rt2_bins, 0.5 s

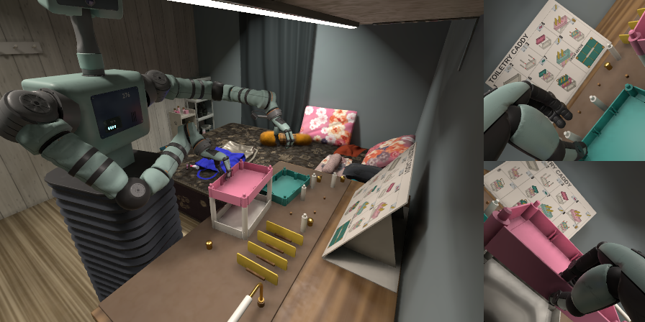R 411 85 957, 32 -8 -94, 91 -23 33, 0, tips 12 32 104, 18 44 106, 3 46 105. L 567 325 999, 8 -5 -100, -87 48 -9, 30, tips 13 -18 104, 17 -61 105, 3 -60 105. Base. Camera 716 -581 1374, -31 84 -44, 94 33 -2

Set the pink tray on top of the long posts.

0 128 128 128 128 128 128 178 129 118 128 128 139 128 128 138 128 128 128 128 128 128 128 160 128 128 128 128 128 128 128 128 128 128 128 128
